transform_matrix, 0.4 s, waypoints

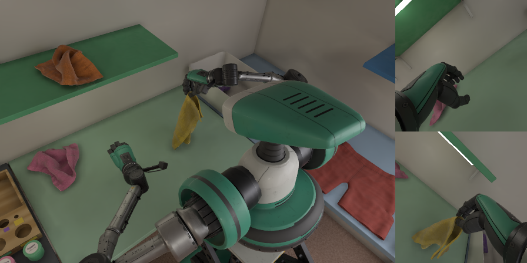R 492 -89 291, 26 4 -96, 95 14 27, 1, tips 15 40 123, 21 56 125, 4 56 124, -12 52 122, -27 54 109. L 514 204 100, 56 -11 -82, -81 13 -57, 44, tips 15 -17 124, 21 -76 126, 4 -76 126, -13 -76 122, -28 -78 109. Base. Camera -160 515 1015, 48 -50 -72, -65 -76 9
right matrix: -0.144 0.954 0.262 0.492 0.990 0.137 0.042 -0.089 0.004 0.266 -0.964 0.291; gripper: 0.001; thumb: 0.015 0.040 0.123; index: 0.021 0.056 0.125; middle: 0.004 0.056 0.124; ring: -0.012 0.052 0.122; little: -0.027 0.054 0.109
left matrix: -0.168 -0.809 0.563 0.514 -0.986 0.128 -0.110 0.204 0.017 -0.574 -0.819 0.100; gripper: 0.044; thumb: 0.015 -0.017 0.124; index: 0.021 -0.076 0.126; middle: 0.004 -0.076 0.126; ring: -0.013 -0.076 0.122; little: -0.028 -0.078 0.109
base: 0.000 0.000 0.000

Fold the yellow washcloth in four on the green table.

right matrix: -0.059 0.963 0.265 0.498 0.998 0.056 0.019 -0.098 0.004 0.265 -0.964 0.290; gripper: 0.000; thumb: 0.017 0.053 0.118; index: 0.020 0.048 0.122; middle: 0.004 0.054 0.123
left matrix: -0.144 -0.817 0.559 0.508 -0.984 0.056 -0.171 0.190 0.109 -0.574 -0.811 0.110; middle: 0.004 -0.077 0.125
